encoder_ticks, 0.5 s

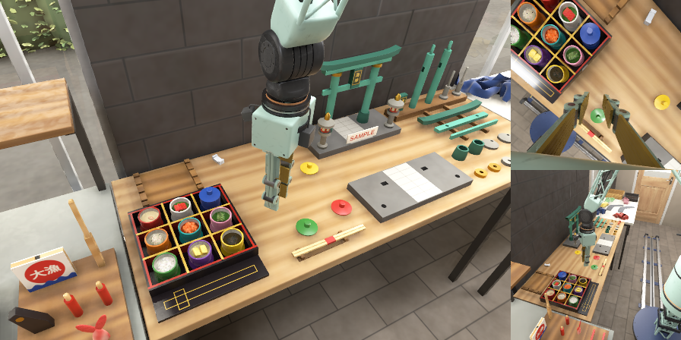R joints 88 44 113 2 22 -35, 55 -714 900, 1 -2 -100, -81 -58 0, 36. Torso joints 188. Base. Camera 349 -229 1468, -33 -68 -66, -90 43 1
3052,2547,3334,2065,2301,1648,36,188,0,0,2048

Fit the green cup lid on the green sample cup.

3106,2552,3406,2049,2234,1609,36,188,0,0,2048
